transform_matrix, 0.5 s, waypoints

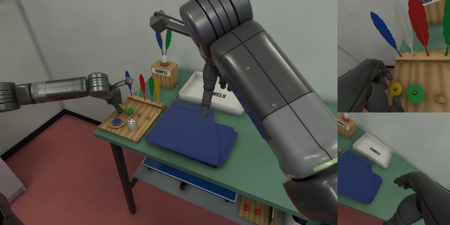R 456 -242 331, 0 0 -100, 100 0 0, 96, tips 15 -12 123, 21 106 124, 4 106 125, -13 107 122, -28 104 102. L 575 213 26, 12 -13 -98, -73 -68 0, 22, tips 17 -21 107, 17 -73 108, 6 -44 74, -10 -40 66, -22 -39 59. Base. Camera 82 -363 608, 64 42 -64, 54 -84 -1
right matrix: 0.000 1.000 -0.002 0.456 1.000 0.000 0.001 -0.242 0.001 -0.002 -1.000 0.331; gripper: 0.096; thumb: 0.015 -0.012 0.123; index: 0.021 0.106 0.124; middle: 0.004 0.106 0.125; ring: -0.013 0.107 0.122; little: -0.028 0.104 0.102
left matrix: 0.674 -0.729 0.120 0.575 -0.718 -0.684 -0.125 0.213 0.173 -0.001 -0.985 0.026; gripper: 0.022; thumb: 0.017 -0.021 0.107; index: 0.017 -0.073 0.108; middle: 0.006 -0.044 0.074; ring: -0.010 -0.040 0.066; little: -0.022 -0.039 0.059
base: 0.000 0.000 0.000

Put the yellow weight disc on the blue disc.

right matrix: 0.000 1.000 -0.001 0.456 1.000 0.000 0.000 -0.242 0.000 -0.001 -1.000 0.331
left matrix: 0.674 -0.729 0.119 0.575 -0.718 -0.684 -0.125 0.213 0.172 -0.001 -0.985 0.018; gripper: 0.020; thumb: 0.017 -0.024 0.107; index: 0.017 -0.070 0.108; little: -0.021 -0.039 0.059
